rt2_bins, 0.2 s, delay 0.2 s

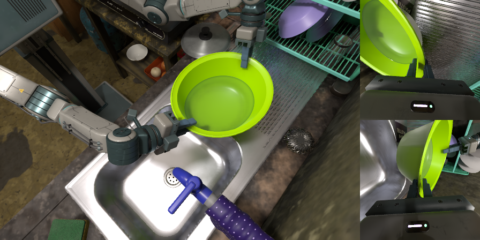R 796 117 1044, 25 83 -50, -2 52 85, 13. L 788 407 1040, 26 -30 -92, -11 93 -34, 16. Camera 969 -55 1593, -34 27 -90, 74 66 -8

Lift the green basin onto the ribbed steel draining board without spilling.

0 128 156 122 139 129 129 255 125 156 122 138 130 131 255
